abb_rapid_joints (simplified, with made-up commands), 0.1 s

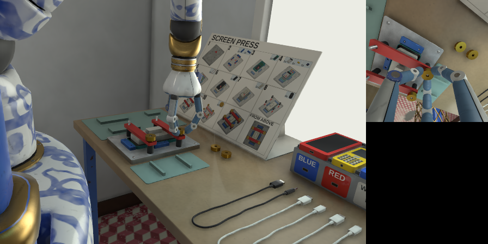R joints -82 -46 -131 110 -48 48 143, 273 -382 59, -1 0 -100, -97 -25 1, 19, tips 0 -17 146, 15 9 146, -16 10 146. Torso joints 526. Base. Camera -441 -117 359, 88 -33 -35, -33 -94 6
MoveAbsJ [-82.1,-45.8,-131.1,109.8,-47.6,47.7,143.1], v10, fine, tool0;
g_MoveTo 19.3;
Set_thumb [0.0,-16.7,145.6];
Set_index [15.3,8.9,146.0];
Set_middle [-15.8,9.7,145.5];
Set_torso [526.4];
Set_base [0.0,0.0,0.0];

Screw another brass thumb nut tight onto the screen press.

MoveAbsJ [-83.3,-44.8,-132.8,109.9,-45.9,46.6,150.8], v80, fine, tool0;
g_MoveTo 4.3;
Set_thumb [0.0,-4.4,139.9];
Set_index [-0.8,-0.1,137.0];
Set_middle [-1.1,2.7,138.4];
